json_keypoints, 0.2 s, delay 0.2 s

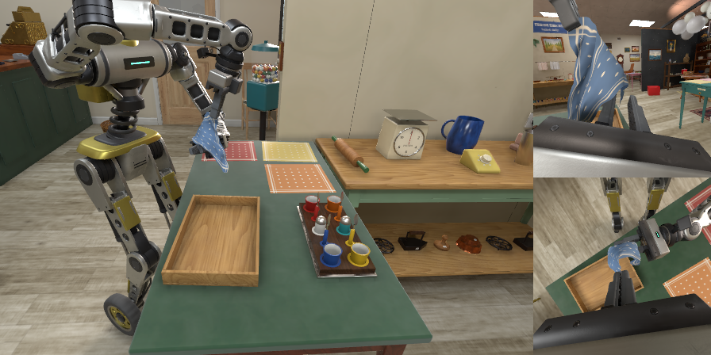R 431 -49 322, -31 -6 -95, -20 98 0, 2. L 371 -63 203, 26 -95 17, -91 -31 -28, 22. Base. Camera 909 -700 543, -38 80 -46, 89 45 4
{"right": {"points": [468.0, -42.1, 435.6, 433.2, -59.9, 321.6, 428.9, -38.7, 321.7]}, "left": {"points": [339.6, 50.9, 182.4, 352.4, -69.3, 197.6, 390.4, -56.5, 209.1]}, "base": [0.0, 0.0, 0.000]}

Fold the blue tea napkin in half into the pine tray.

{"right": {"points": [467.9, -42.0, 435.6, 433.0, -59.1, 321.6, 429.0, -39.5, 321.7]}, "left": {"points": [339.5, 52.3, 183.4, 352.3, -67.8, 198.6, 390.3, -55.1, 210.1]}}
